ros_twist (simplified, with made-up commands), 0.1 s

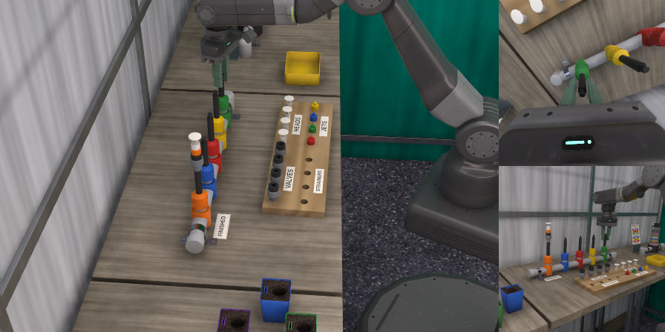R 685 144 148, 0 0 -100, -12 99 0, 22. Base. Camera -189 1369 1063, 43 -66 -62, -84 -53 -1

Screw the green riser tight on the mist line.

twist: {linear: {x: 0.000, y: 0.000, z: 0.000}, angular: {x: 0.00, y: 0.00, z: 0.00}}
gripper: {position: 0.009}
cmd_vel: {linear: {x: 0.000, y: 0.000}, angular: {z: 0.00}}
